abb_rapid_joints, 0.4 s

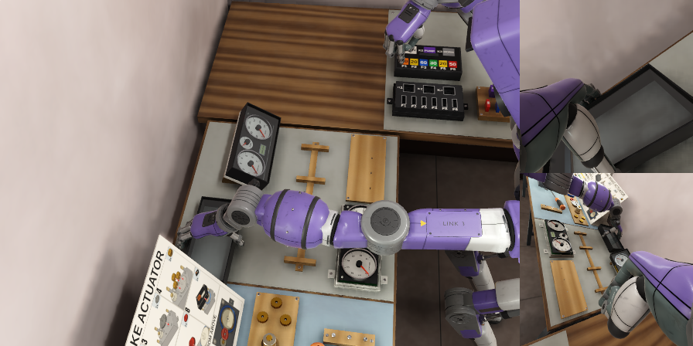R joints 106 70 -22 122 -72 97 -172, 402 -240 1022, 0 0 -100, 68 73 0, 0, tips 21 45 81, 17 48 125, 6 43 74, -10 40 66. L joints 120 12 -75 22 68 -53 13, 797 203 786, -1 -1 -100, -100 -3 1, 96, tips 15 23 117, 21 -116 118, 4 -117 119, -12 -118 115. Torso joints 256. Camera 472 863 1996, 17 -58 -80, -98 -20 -6
T_ROB_R: MoveAbsJ [106.1,70.3,-21.9,122.3,-71.7,97.1,-172.3], vmax, fine, tool0;
T_ROB_R: g_MoveTo 0.0;
T_ROB_R: Set_thumb [21.1,44.5,80.7];
T_ROB_R: Set_index [17.3,48.0,124.6];
T_ROB_R: Set_middle [5.8,43.4,73.9];
T_ROB_R: Set_ring [-9.9,40.2,66.0];
T_ROB_L: MoveAbsJ [120.0,12.5,-75.4,22.1,67.8,-52.9,13.2], vmax, fine, tool0;
T_ROB_L: g_MoveTo 96.0;
T_ROB_L: Set_thumb [14.9,22.8,117.0];
T_ROB_L: Set_index [21.5,-116.4,118.0];
T_ROB_L: Set_middle [4.1,-116.6,119.5];
T_ROB_L: Set_ring [-12.3,-117.8,114.9];
Set_torso [255.9];

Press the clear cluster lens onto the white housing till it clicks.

T_ROB_R: Set_thumb [21.7,45.2,80.8];
T_ROB_R: Set_index [17.2,48.4,124.7];
T_ROB_R: Set_ring [-9.9,40.2,65.9];
T_ROB_L: MoveAbsJ [119.7,12.6,-75.4,22.5,67.6,-52.7,13.6], vmax, fine, tool0;
T_ROB_L: Set_thumb [14.9,20.9,118.0];
T_ROB_L: Set_index [21.5,-112.4,120.0];
T_ROB_L: Set_middle [4.1,-113.6,121.5];
T_ROB_L: Set_ring [-12.3,-115.8,116.9];
